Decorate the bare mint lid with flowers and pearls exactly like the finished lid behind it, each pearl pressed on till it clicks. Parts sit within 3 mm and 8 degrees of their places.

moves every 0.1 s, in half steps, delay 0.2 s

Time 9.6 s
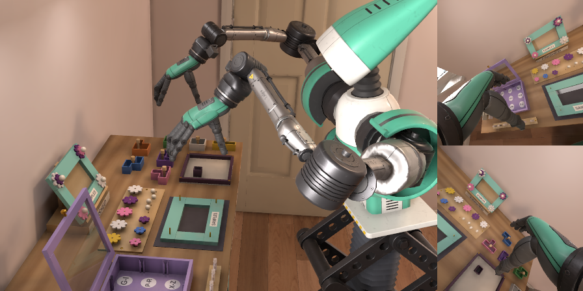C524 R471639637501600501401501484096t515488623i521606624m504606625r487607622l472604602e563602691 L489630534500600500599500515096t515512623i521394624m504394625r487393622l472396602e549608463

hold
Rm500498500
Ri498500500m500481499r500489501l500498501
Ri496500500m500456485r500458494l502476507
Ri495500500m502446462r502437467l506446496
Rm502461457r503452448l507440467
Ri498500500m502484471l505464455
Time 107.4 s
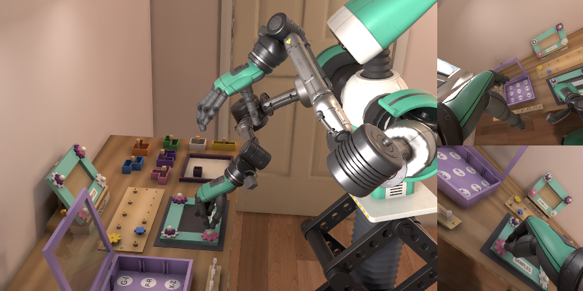C524 R497694555497600500400497495000t515540625i517551626m506544572r490540564l478539558e524649642 L506608524500600500599501515096t515512623i521394624m504394625r487393622l472396602e561598456

R500524500i501494498
R500530500
R500530502e500504502
hold
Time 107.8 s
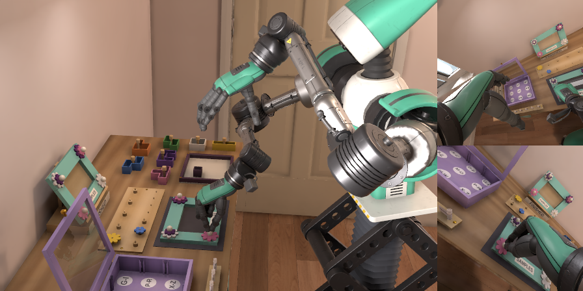C524 R497695555497600500400497495000t514541624i517551625m506544569r490541561l479540556e525650642 L507608524499600500599501515096t515512623i521394624m504394625r487393622l472396602e561598456

hold
hold
hold
R502518502
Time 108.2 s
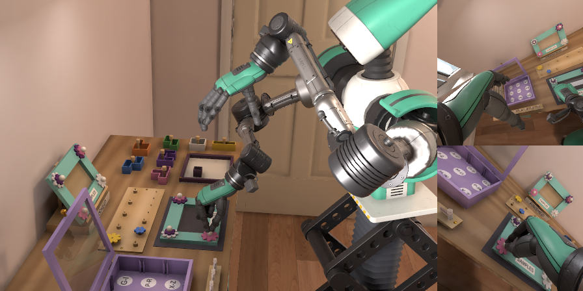C524 R497696554496600499400496495000t513541624i517551625m506544568r490541561l478540555e524650642 L507608524499600500599501515096t515512623i521394624m504394625r487393622l472396602e561598457

R502510502
R500500502
R500490502t502504499i501495498
R499480504t501498500i500502500m500500501r500500501
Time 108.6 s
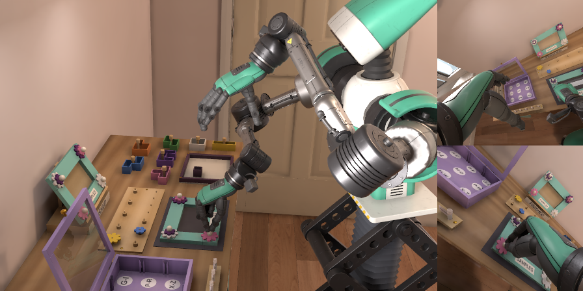C524 R497695555497600499400497495000t514541624i517551625m506544568r490541561l478540555e524650642 L507608524499600500599501515096t515512623i521394624m504394625r487393622l472396602e561598457

R496470509t501486501i498516502m500500504r500500502l500500502
R487460524t501478500i498524500m500500505r500501503
R473450541t501480500i499521499m500499503r500500502
R461444561m500500502r500500502l500500502e503460556
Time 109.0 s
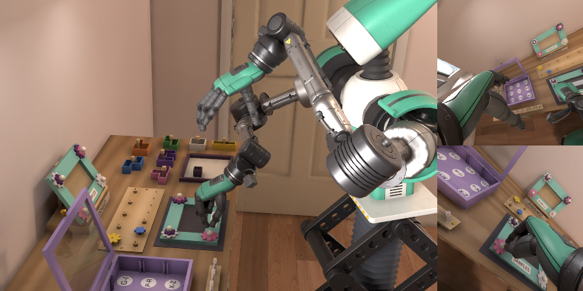C524 R496692556497600500400497495000t514537625i516556626m506543570r490541562l478540556e524648643 L506608524499600500599501515096t515512623i521394624m504394625r487393622l472396602e561598457

R452442574e508454567
R448444581r500499501
R446450583r500499501l501499501
R445454585
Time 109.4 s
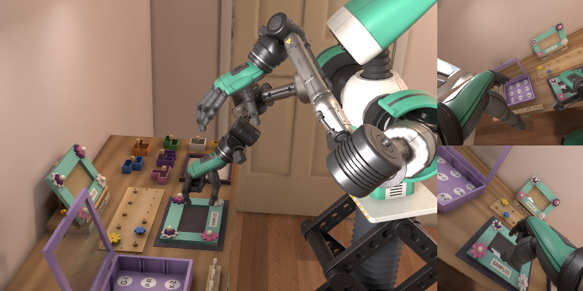C524 R489681567497600500400497495027t515517625i515576625m506543574r490541565l478540559e524641654 L506608524499600500599501515096t515512623i521394624m504394625r487393622l472396602e561598457

R445456585
R449462577
R458468565e522470539
R470478545
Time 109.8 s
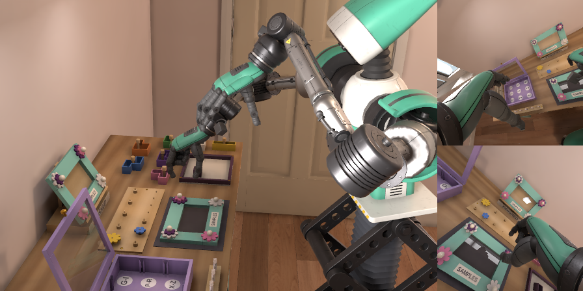C524 R477671585498600500400498495028t515516625i515577625m506543574r490540566l479539560e530634667 L506608524500600500599500515096t515512623i521394624m504394625r487393622l472396602e561598456

R482486527
R491494512
hold
hold
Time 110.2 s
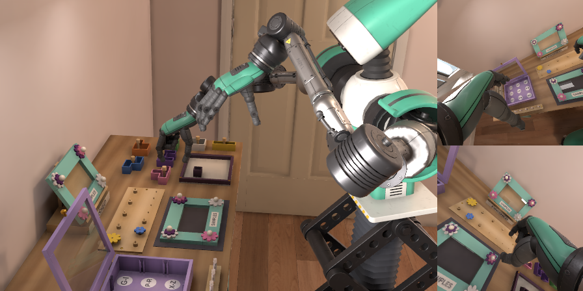C524 R470666595498600500400498495028t515516625i515577625m506543574r490540566l479539560e533629673 L506608524499600500599501515096t515512623i521394624m504394625r487393622l472396602e561598457

hold
hold
hold
hold
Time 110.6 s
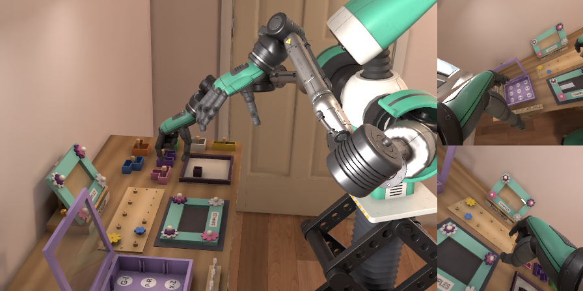C524 R470665596498600500400498495028t515516625i515577625m506543574r490540566l479539560e534629673 L506608524499600500599501515096t515512623i521394624m504394625r487393622l472396602e561598457

hold
hold
hold
hold
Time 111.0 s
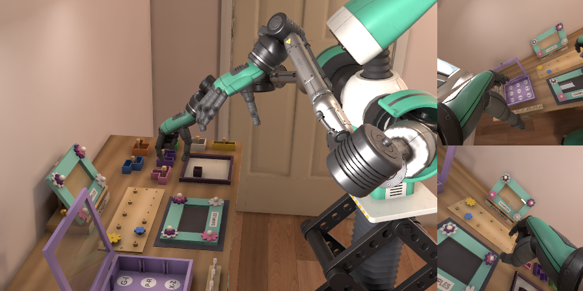C524 R470665596498600500400498495028t515516625i515577625m506543574r490540566l479539560e534629673 L506608524499600500599501515096t515512623i521394624m504394625r487393622l472396602e561598457

done
